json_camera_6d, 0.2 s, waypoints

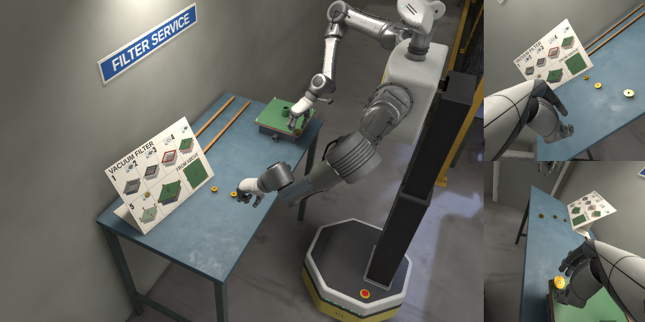R 267 -158 1843, -1 73 69, -89 31 -34, 35, tips 14 25 134, 26 76 135, 7 76 135, -11 44 71. L 31 151 1424, 0 73 68, 88 32 -35, 9, tips 16 -33 134, 16 -69 135, 7 -47 80, -11 -44 71. Base. Camera 1250, 0 -74 -68
{"right": {"position": [0.267, -0.158, 1.843], "rotation": [0.465, 0.612, -0.640, -0.885, 0.313, -0.344], "gripper": 0.035, "thumb": [0.014, 0.025, 0.134], "index": [0.026, 0.076, 0.135], "middle": [0.007, 0.076, 0.135], "ring": [-0.011, 0.044, 0.071]}, "left": {"position": [0.031, 0.151, 1.424], "rotation": [0.471, -0.600, 0.647, 0.882, 0.319, -0.346], "gripper": 0.009, "thumb": [0.016, -0.033, 0.134], "index": [0.016, -0.069, 0.135], "middle": [0.007, -0.047, 0.080], "ring": [-0.011, -0.044, 0.071]}, "base": [0.000, 0.000, 0.000]}

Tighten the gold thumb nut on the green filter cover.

{"right": {"position": [0.266, -0.159, 1.844], "rotation": [0.826, 0.384, -0.412, -0.563, 0.560, -0.608], "gripper": 0.035, "thumb": [0.015, 0.024, 0.134], "index": [0.026, 0.076, 0.135], "middle": [0.007, 0.076, 0.135], "ring": [-0.011, 0.043, 0.071]}, "left": {"position": [0.031, 0.152, 1.424], "rotation": [0.470, -0.601, 0.647, 0.883, 0.318, -0.346], "gripper": 0.009, "thumb": [0.015, -0.033, 0.134], "index": [0.016, -0.069, 0.135], "middle": [0.007, -0.048, 0.080], "ring": [-0.011, -0.044, 0.071]}, "base": [0.000, 0.000, 0.000]}
